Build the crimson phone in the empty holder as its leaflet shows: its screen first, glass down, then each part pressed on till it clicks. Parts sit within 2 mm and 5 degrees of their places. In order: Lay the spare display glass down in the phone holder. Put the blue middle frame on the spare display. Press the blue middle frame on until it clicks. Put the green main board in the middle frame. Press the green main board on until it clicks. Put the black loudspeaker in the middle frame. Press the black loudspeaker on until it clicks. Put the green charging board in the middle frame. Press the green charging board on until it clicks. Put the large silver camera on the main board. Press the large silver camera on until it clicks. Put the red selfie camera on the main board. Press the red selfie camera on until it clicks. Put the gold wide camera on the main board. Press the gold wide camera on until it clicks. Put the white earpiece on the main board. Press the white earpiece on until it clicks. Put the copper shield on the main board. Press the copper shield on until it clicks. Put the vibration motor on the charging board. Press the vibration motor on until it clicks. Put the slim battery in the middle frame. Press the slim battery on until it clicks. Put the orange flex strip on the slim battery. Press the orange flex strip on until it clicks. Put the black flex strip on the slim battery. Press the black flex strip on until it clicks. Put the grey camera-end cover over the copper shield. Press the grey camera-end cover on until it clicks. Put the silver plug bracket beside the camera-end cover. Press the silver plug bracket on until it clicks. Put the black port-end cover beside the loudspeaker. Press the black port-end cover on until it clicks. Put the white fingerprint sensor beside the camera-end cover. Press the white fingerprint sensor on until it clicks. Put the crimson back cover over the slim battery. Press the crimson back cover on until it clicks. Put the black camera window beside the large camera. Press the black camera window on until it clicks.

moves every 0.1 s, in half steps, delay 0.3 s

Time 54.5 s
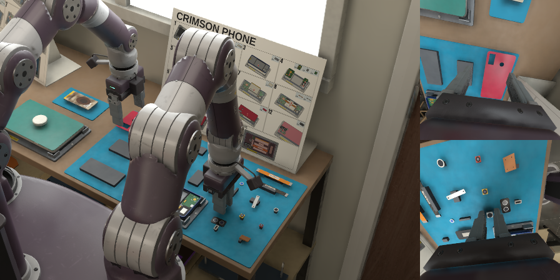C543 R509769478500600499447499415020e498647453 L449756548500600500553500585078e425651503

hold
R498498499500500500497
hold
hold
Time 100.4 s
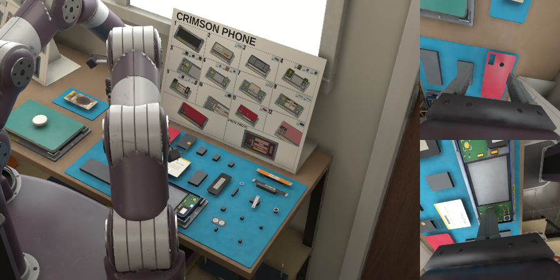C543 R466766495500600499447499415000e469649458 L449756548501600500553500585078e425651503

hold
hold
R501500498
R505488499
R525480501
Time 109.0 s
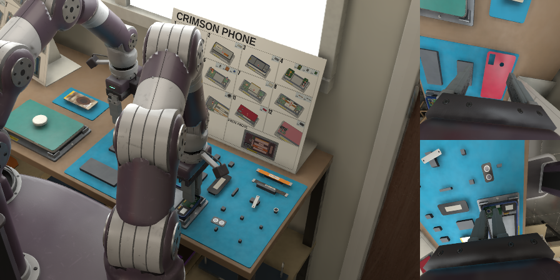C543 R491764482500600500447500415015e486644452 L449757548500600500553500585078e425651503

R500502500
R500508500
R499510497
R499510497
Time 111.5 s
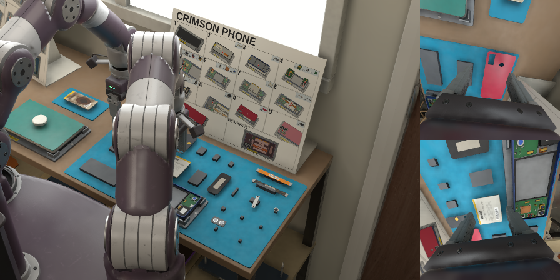C543 R478763513500600499447499415070e476656464 L449757548501600500553500585078e425651503

hold
hold
hold
hold
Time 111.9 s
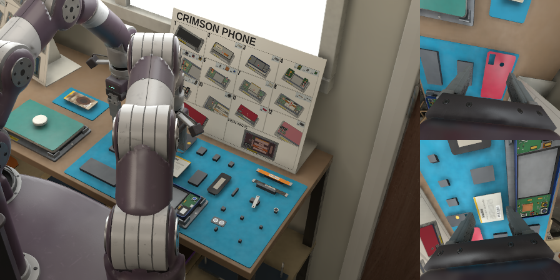C543 R478763513500600500447500415070e477656464 L449757548501600500553500585078e425651503

R502510497
R502520497498500499500
R502524497
R501520498
R501516498
R501510498
hold
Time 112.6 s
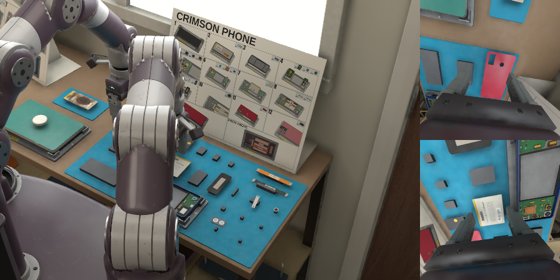C543 R479768513500600499447499415070e477659466 L449757548501600500553500585078e425651503

hold
R499498497503500499497
hold
R499498497500500500497
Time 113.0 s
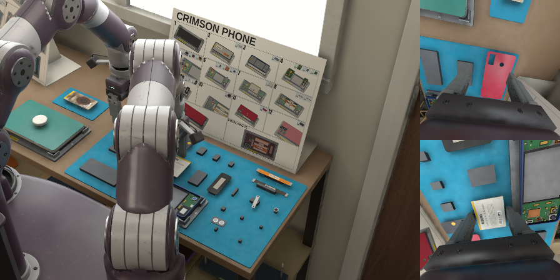C543 R479770513500600499447499415070e477660466 L449757548501600500553500585078e425651503

hold
R501498498500500500497
hold
R500496496
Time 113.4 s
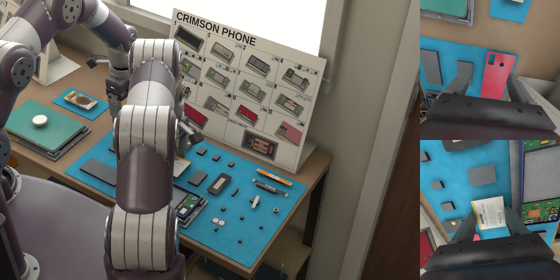C543 R478769513501600499447500415064e477660466 L449756548501600500553500585078e425651503

R500480496
R500464493500500500497
R498462476
R499472451
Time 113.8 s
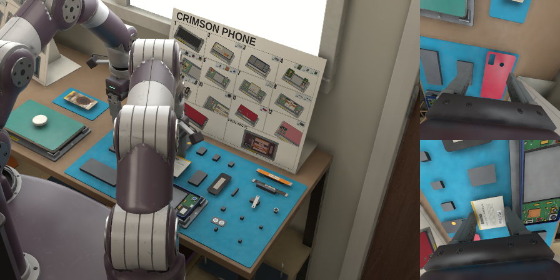C543 R479769513501600499447500415063e477659465 L449757548501600500553500585078e425651503

R499482423
R497490406
R495498405
R497502417e500470479 Le502504501
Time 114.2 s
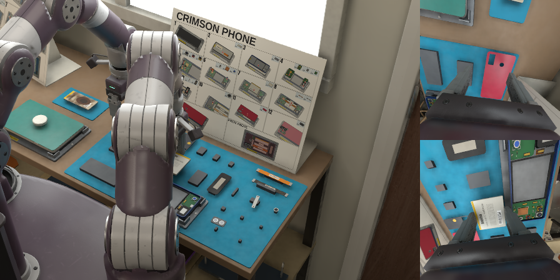C543 R478763508501600500447500415063e476653462 L449757548501600500553500585078e425651503

R500504437
R499504458
R500504477
hold
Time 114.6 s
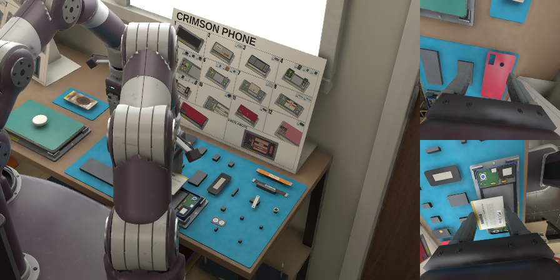C543 R477762490501600500447500415063e476644455 L449756548501600500553500585078e425651503

hold
hold
R498502499500500500495
R498504499
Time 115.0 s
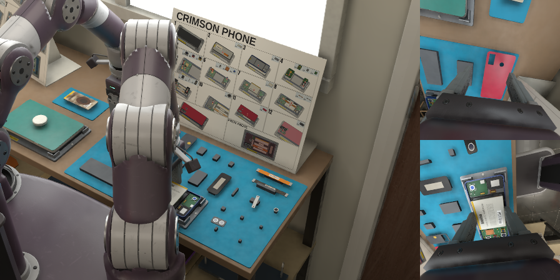C543 R477763485500600500447500415063e476643454 L449756548501600500553500585078e425651503

R499506497
R499506497
R499504497500502500500
R501502498500502500510
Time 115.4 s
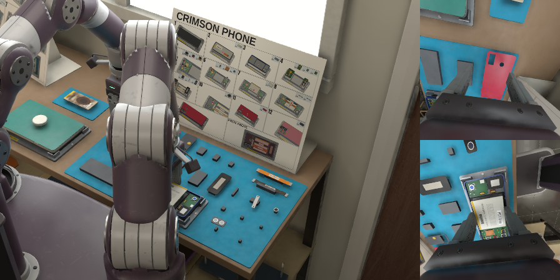C543 R477764485500600499447500415062e476644454 L449757548501600500553500585078e425651503

R501500498500500500506
hold
hold
hold
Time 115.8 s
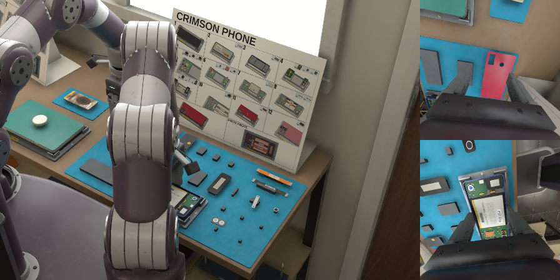C543 R477765485500600499447500415072e476644455 L449757548501600500553500585078e425651503

R499494497
R499492497
hold
R501496498
R501498498500500500460
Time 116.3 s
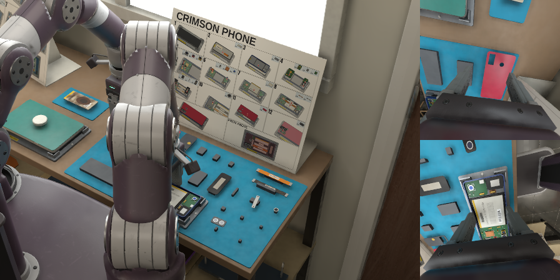C543 R477764485500600499447499415068e476644454 L449757548501600500553500585078e425651503

R501498498502500501460
R499498497502500501460
R499498497500500500500
hold
R501498498500500500460
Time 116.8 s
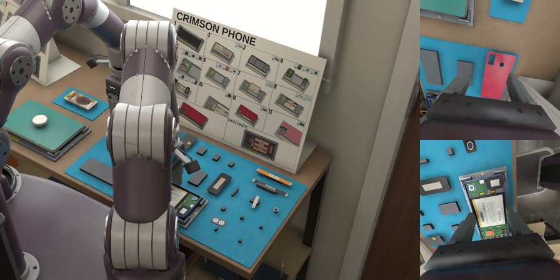C543 R477764485500600500447500415068e476643454 L449757548501600500553500585078e425651503

hold
hold
hold
hold
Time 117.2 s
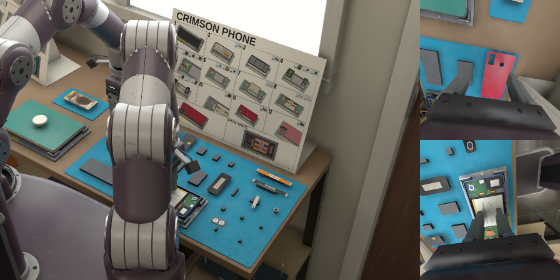C543 R477764485500600499447500415028e476644454 L449757548501600500553500585078e425651503

hold
hold
R499500497
R499504497
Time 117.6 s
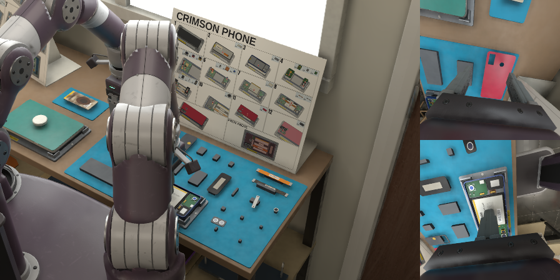C543 R477764485500600499447500415000e476644454 L449757548501600500553500585078e425651503

R499510497
R500512500
R501510498
R501510498
R501514498
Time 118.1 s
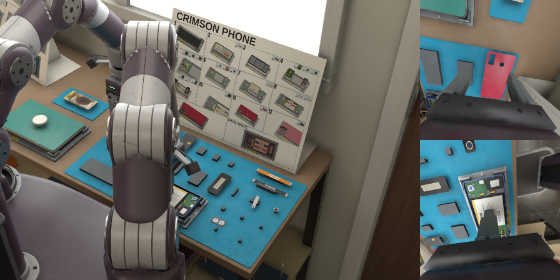C543 R477766484500600499447499415000e476645455 L449756548501600500553500585078e425651503

hold
hold
hold
R501500498
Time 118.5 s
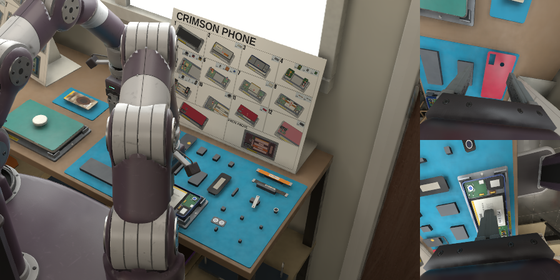C543 R477766484500600499447500415000e476645455 L449756548501600500553499585078e425651503

R504490500
R525480505
R551476511500500500518
R580480521
R599486528
